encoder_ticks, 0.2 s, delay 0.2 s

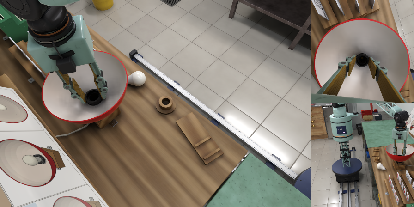R joints -30 73 38 0 68 -119, 976 540 129, 0 0 -100, -52 -85 0, 51. Torso joints 224. Camera 558 629 670, 39 -31 -86, -70 -71 -7
1710,2880,2486,2051,2825,694,51,224

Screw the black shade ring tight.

1711,2881,2484,2049,2830,1146,44,224
